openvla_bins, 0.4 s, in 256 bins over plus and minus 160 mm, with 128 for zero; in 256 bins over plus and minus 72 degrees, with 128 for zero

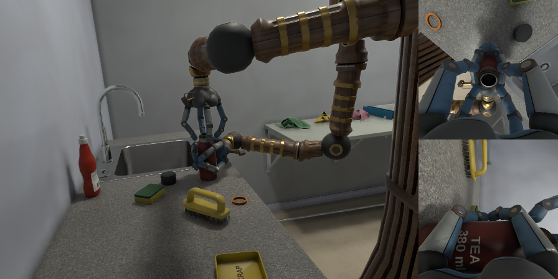R -41 80 1104, -53 26 -81, -65 -73 19, 4, tips 0 -12 169, 13 -2 169, 0 12 169, -13 -1 169. L -13 -19 1132, 8 96 26, -97 13 -21, 63, tips 0 41 179, 41 0 179, 0 -41 179, -42 0 179. Camera 453, -7 -96 -26

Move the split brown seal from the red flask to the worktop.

128 128 128 128 128 128 0 128 128 128 128 128 128 128 128 128 128 128 128 128 128 128 128 128 128 53 128 117 128 117 128 128 128 138 128 138 128 128
